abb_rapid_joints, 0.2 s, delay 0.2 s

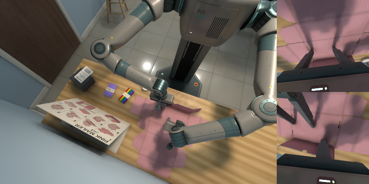R joints 77 34 -99 117 73 -69 85, 497 -72 861, 1 21 -98, -1 -98 -21, 0. L joints 85 9 -111 68 116 -83 53, 567 28 859, -45 1 -89, -1 -100 0, 84. Torso joints 753. Base. Camera 794 -88 1753, -35 -18 -92, -37 93 -5
T_ROB_R: MoveAbsJ [76.6,34.0,-98.5,116.6,73.4,-69.0,85.4], vmax, fine, tool0;
T_ROB_R: g_MoveTo 0.0;
T_ROB_L: MoveAbsJ [84.6,9.3,-111.0,68.2,116.1,-83.1,52.6], vmax, fine, tool0;
T_ROB_L: g_MoveTo 84.3;
Set_torso [753.2];
Set_base [0.0,0.0,0.0];

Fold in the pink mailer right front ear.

T_ROB_R: MoveAbsJ [80.4,33.9,-99.2,105.4,80.1,-71.3,73.7], vmax, fine, tool0;
T_ROB_L: MoveAbsJ [83.7,9.1,-111.5,68.0,115.5,-82.2,52.6], vmax, fine, tool0;
T_ROB_L: g_MoveTo 84.4;
